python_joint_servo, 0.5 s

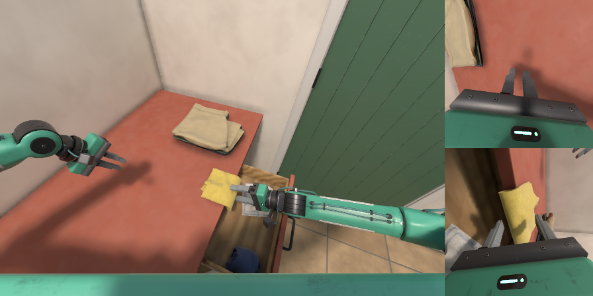R joints 41 52 -86 115 16 -2 -59, 457 -54 821, 36 87 -34, 13 31 94, 64. L joints 89 84 -99 125 90 -52 -92, 485 339 973, 31 -39 -87, -68 55 -49, 17. Torso joints 655. Base. Head 0 48. Camera 133 1 1444, 67 0 -75, 0 -100 0
right.servo_j([0.713, 0.915, -1.505, 2.009, 0.280, -0.036, -1.033])
right.gripper.move(0.064)
left.servo_j([1.554, 1.469, -1.732, 2.184, 1.574, -0.913, -1.603])
left.gripper.move(0.017)
torso.move(0.655)
base.move(0.000, 0.000, 0.000)
head.move(-0.001, 0.839)

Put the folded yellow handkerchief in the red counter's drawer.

right.servo_j([0.700, 0.871, -1.483, 1.984, 0.271, -0.040, -1.033])
right.gripper.move(0.060)
head.move(-0.003, 0.839)
